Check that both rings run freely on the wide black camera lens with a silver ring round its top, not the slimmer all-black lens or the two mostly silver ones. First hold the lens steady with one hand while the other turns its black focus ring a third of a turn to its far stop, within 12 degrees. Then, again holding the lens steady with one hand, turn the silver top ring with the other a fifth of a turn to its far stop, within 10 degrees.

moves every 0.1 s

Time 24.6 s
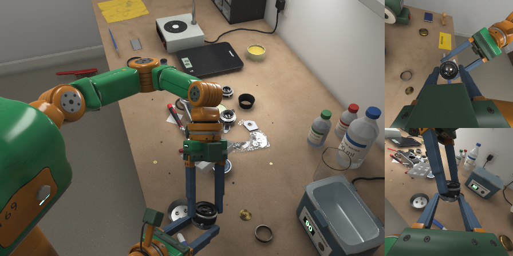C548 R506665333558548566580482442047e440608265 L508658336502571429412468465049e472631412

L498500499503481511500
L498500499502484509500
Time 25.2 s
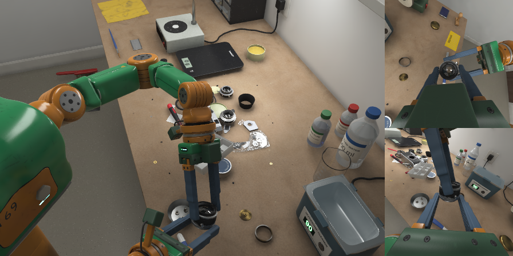C548 R506666333558548566580483442047e440608265 L508658336510574434428459444050e471629413

L497500500500498501500
hold
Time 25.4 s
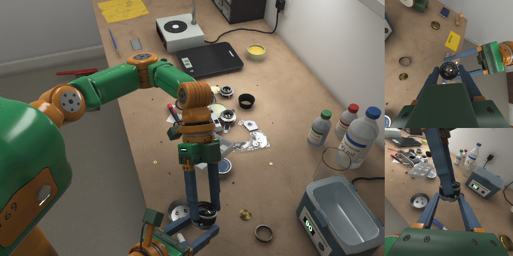C548 R506666333558548566580483442047e440608265 L508658336510574433429459443049e471629413

hold
R498499500500500500500
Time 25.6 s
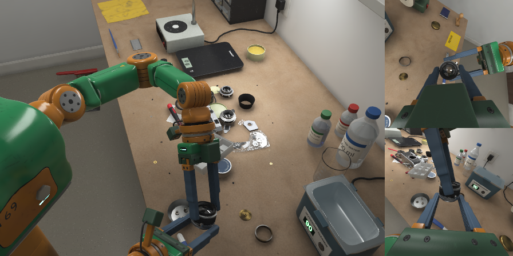C548 R506666333558548566580483442047e440608265 L508658336510574433429459443049e471628414

hold
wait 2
R498499500500500500500
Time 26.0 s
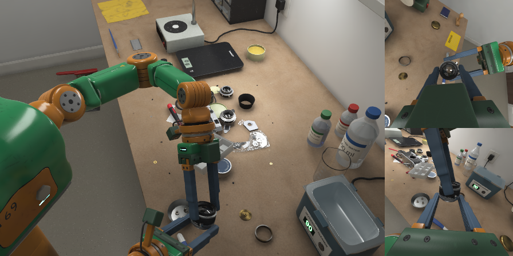C548 R505666333557548566580483443047e440608265 L508658336510574434429459443049e471628414

hold
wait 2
R498499500500500500523 L498500499500500500504
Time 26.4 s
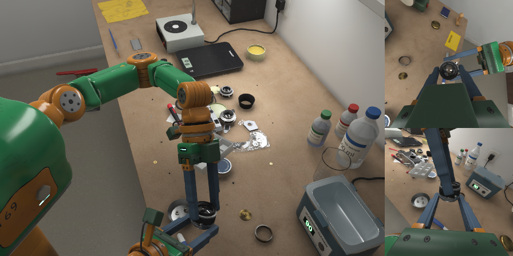C548 R505666333557549566580483443047e440608265 L508658336510574434429458443049e471628414

hold
hold
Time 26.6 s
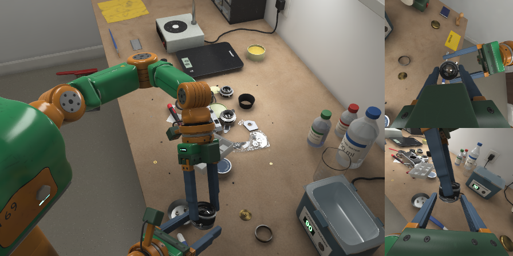C548 R505665333557549566580483443070e440608265 L507658336510574434429458443049e471629413

hold
L499498500
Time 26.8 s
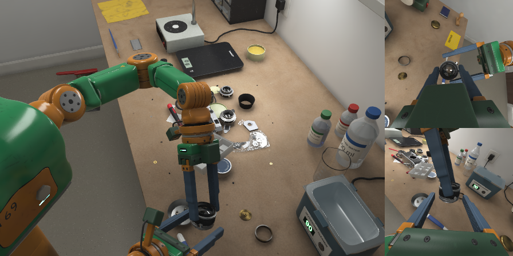C548 R505665333557549566580483443070e440608265 L507658336510574434429458443049e471629413

R497498496500501499500
R494494490500502498500
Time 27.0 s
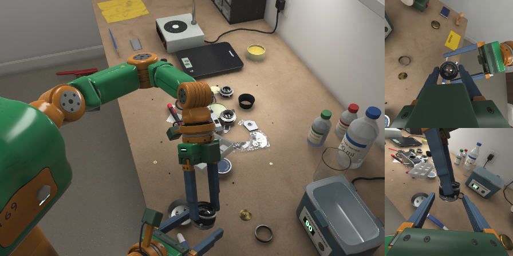C548 R505665333558548566580483443070e440607265 L508658336510574434429458443049e471629413

R489489485
R483486481
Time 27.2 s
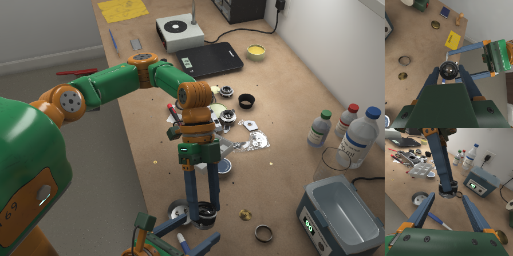C548 R503662329559548565579482441070e437604263 L508658336510574433429458443049e471629413

R479485478 L501500503502498500500
R478485478 L505501509504494500500
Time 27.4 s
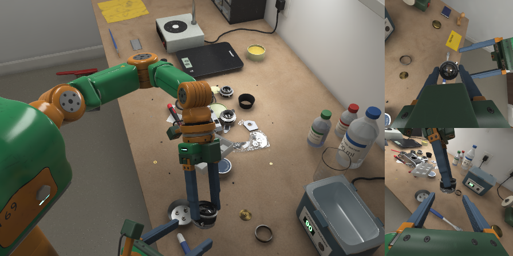C548 R498659324559547565579482441070e433602258 L508658337511575435431459441049e471629413

R481486481 L511502517506489501500
R483488484 L516503526509484501500
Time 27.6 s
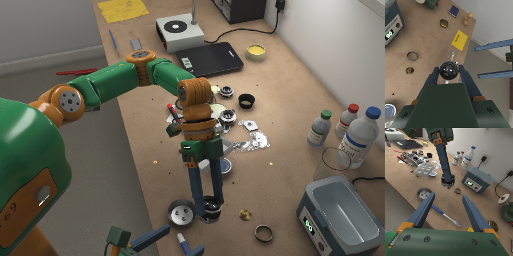C548 R495657321559547565579482441070e428600254 L510659340515577438435461435049e471627414

R487490487500500501500 L522505535513478502500
R490493491 L527506543515473502500
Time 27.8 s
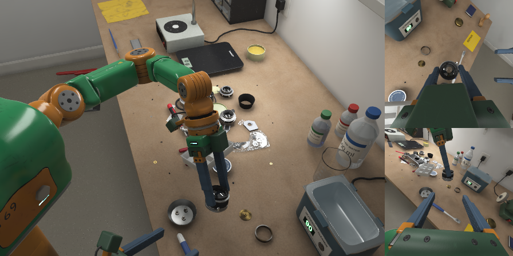C548 R492654318559548565579482441070e424600250 L516660349524584452450468419049e470626415

R493496494 L531506547517471502500
L531507548517471502500
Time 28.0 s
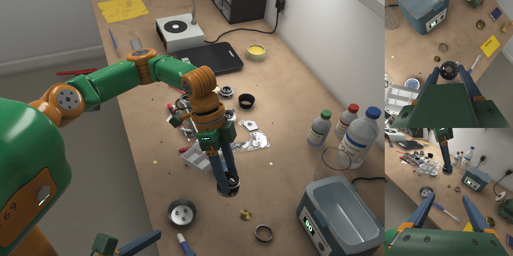C548 R491653317559548565579482441070e422601249 L523662359531590468469478408049e471626414

L530511549517470502500
L528516548516471501500
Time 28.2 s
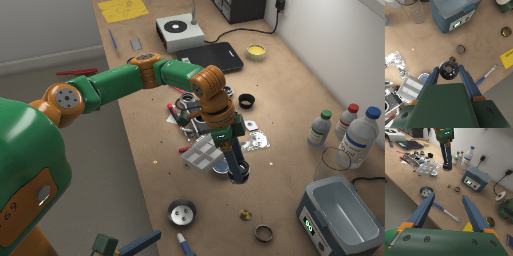C548 R492654317559548565579482441070e422601249 L529665370534593486490488401049e474627411

L523525541513477501500
L517535530509485500500
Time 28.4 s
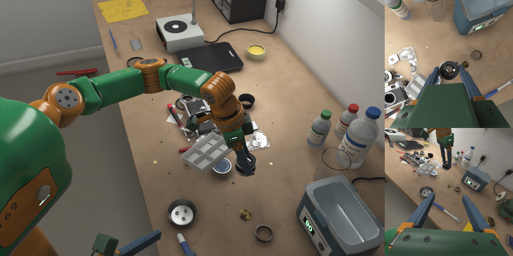C548 R492654317559548565579482441070e422601249 L533669376534594496502495400049e475629409

L510539519506492500500
R498499500 L504536511
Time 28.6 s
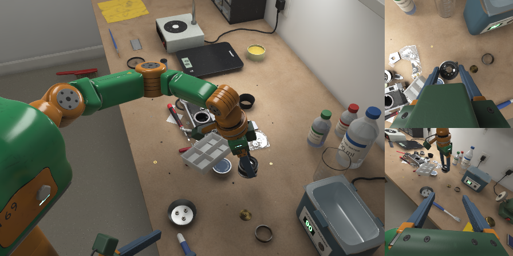C548 R492654317559548565579482441070e422601249 L536677381533594503509500400049e475631408

L501529505
L500524503
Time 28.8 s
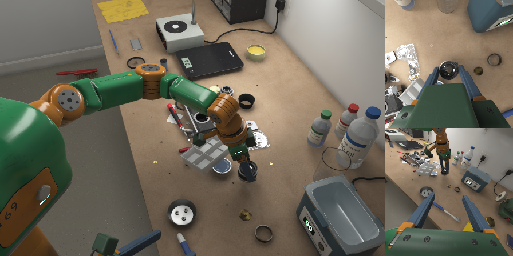C548 R492653317559548565579482441070e421601249 L537685383534594504509501400049e474633409

L500517501
L499511500
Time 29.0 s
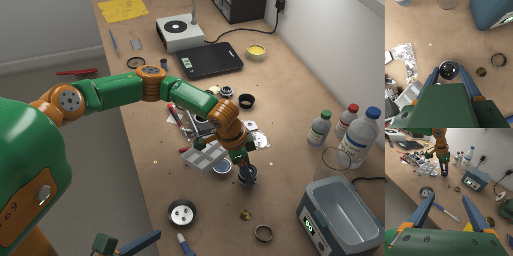C548 R492653317559548565579482441070e421601249 L537688383534594504509501400049e474634408

L498507500
L498505500
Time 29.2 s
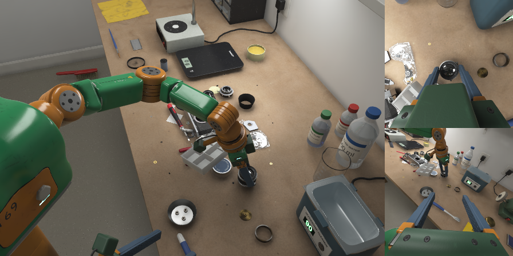C548 R492653317559548565579482441070e421601249 L537690383534594504509501400049e474635408

L498503500
L498501500
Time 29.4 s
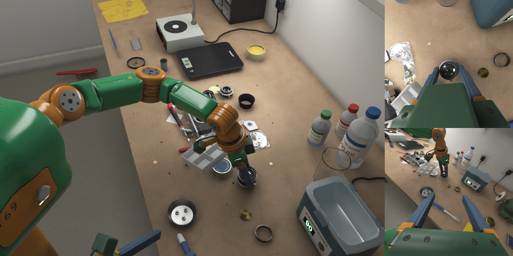C548 R492653317559548565579482441070e421601249 L537691383534594504509501400049e474635408

L498501499
hold
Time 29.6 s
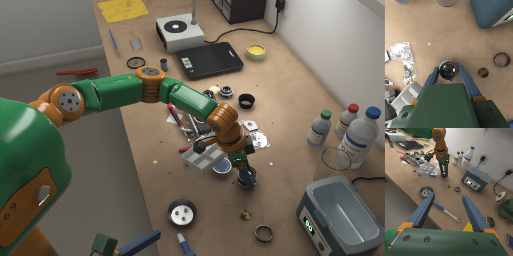C548 R491653316559548565579482441070e422601249 L537691383534594504509501400049e474635408

hold
L498501500499500500514
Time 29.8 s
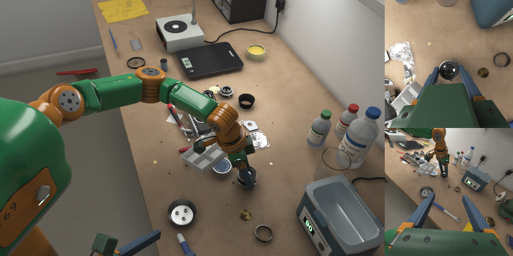C548 R491653317559548565579482441070e422601249 L537691383534594504509501400049e474635408

hold
hold
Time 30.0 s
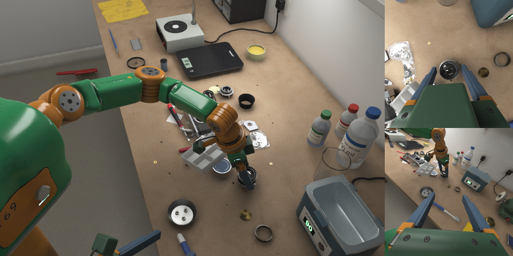C548 R492653317559548565579482441070e422601249 L537692383534594504509500400063e474635408

hold
L498497499
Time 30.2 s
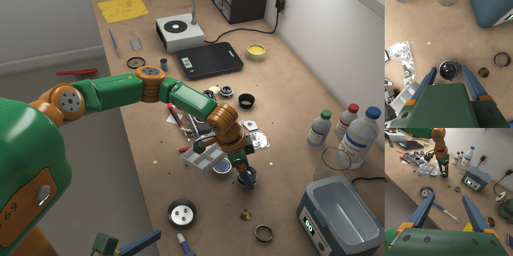C548 R492653317559548565579482441070e422601249 L537691383534594503509500400063e474635408

L495490499
L492482499
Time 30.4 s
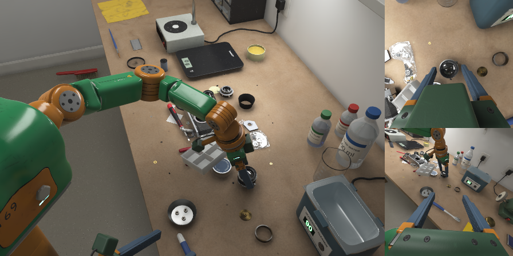C548 R492653317559548565579482441070e422601249 L536689383534594503509500400063e473634409

L489472499
L488465499
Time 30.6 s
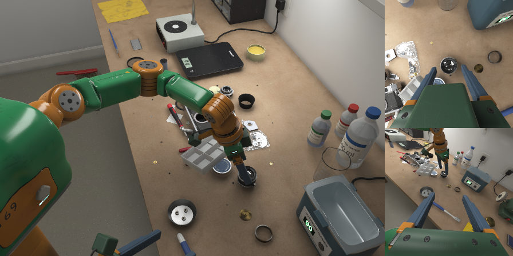C548 R492653317559548565579482441070e422601249 L535684383534594503509500400063e473632411

L488460500
L489459500
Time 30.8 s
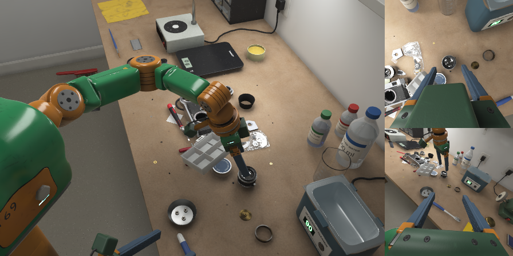C548 R491653317559548565579482441070e422601249 L532674383535594503509500400063e473629412

L492462500
L494469499
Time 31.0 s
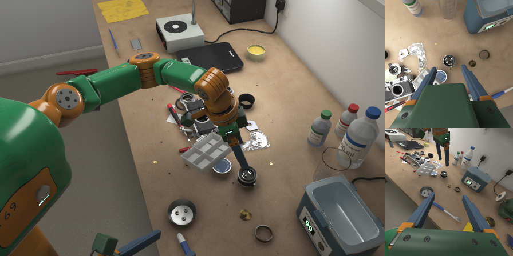C548 R491653317559548565579482441070e422601249 L530666383534594503509500400063e473627412

L495476499
L496482500501500500500
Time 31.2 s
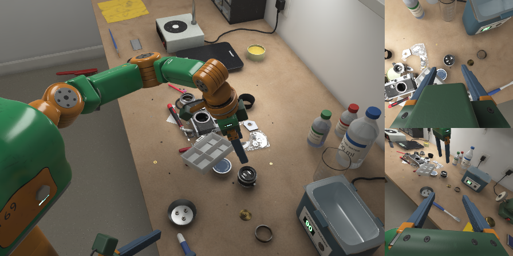C548 R492653317559548565579482441070e422601249 L530663382534594503509500400063e474626411

L498490500
hold
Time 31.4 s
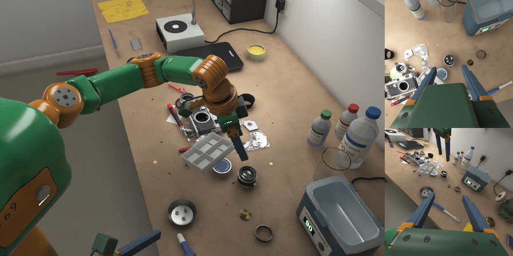C548 R491653317559548565579482441070e422601249 L530660382534594503509500400063e475626410

hold
hold
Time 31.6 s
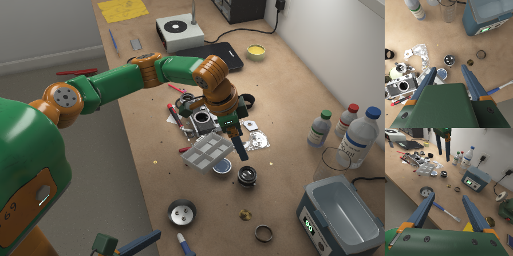C548 R492653317559548565579482441070e422601249 L530660382534594503509500400063e475626410

hold
hold
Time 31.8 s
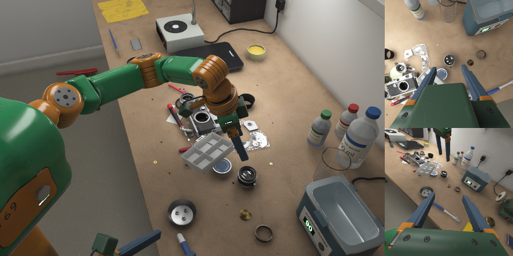C548 R492653317559548565579482441070e422601249 L530660382534594503509500400063e475626410

hold
hold
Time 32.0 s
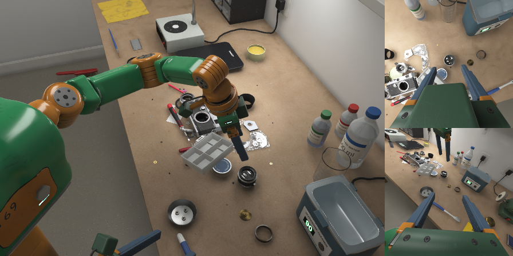C548 R491653317559548565579482441070e422601249 L530660382534594503509500400063e475626410

hold
hold
